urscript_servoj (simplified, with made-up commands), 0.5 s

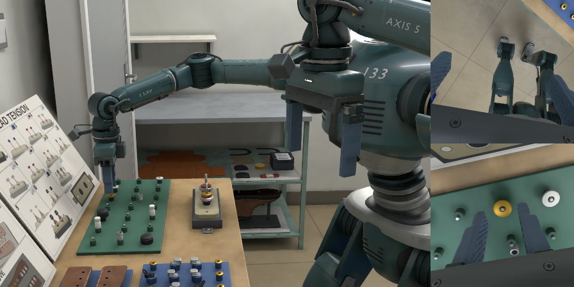R joints 87 60 -98 75 -88 79 -141, 513 -427 51, 0 0 -100, -40 -92 0, 35. L joints 120 54 -90 116 117 -104 66, 359 211 300, 0 0 -100, 0 -100 0, 110. Torso joints 413. Base. Camera 772 729 518, -42 -86 -30, -90 44 -1
right: servoj([1.5149, 1.0385, -1.7119, 1.3032, -1.5434, 1.3814, -2.4663])
right: rq_move(174)
left: servoj([2.0964, 0.9368, -1.5665, 2.0196, 2.0482, -1.8116, 1.1439])
left: rq_move(0)
set_torso([0.413])
set_base([0.000, 0.000, 0.0000])

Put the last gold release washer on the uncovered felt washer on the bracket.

right: servoj([1.4908, 1.0323, -1.7157, 1.2957, -1.5511, 1.3535, -2.4654])
set_base([0.000, 0.000, -0.0003])
